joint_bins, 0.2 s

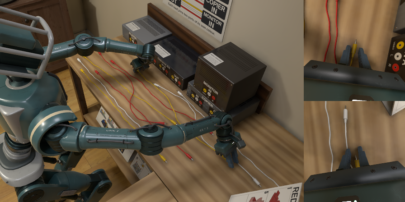R joints 96 46 -117 41 80 -74 84, 579 -603 18, 5 -50 -87, -100 -9 -1, 21. L joints 93 -7 -111 34 -95 99 -52, 601 105 15, 1 50 -87, 100 -2 1, 23. Torso joints 257. Base. Camera -39 -844 993, 42 53 -73, 80 -60 2

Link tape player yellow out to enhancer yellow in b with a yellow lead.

132 132 127 146 123 123 141 49 128 128 128 128 128 128 128 53 128 128 128 128
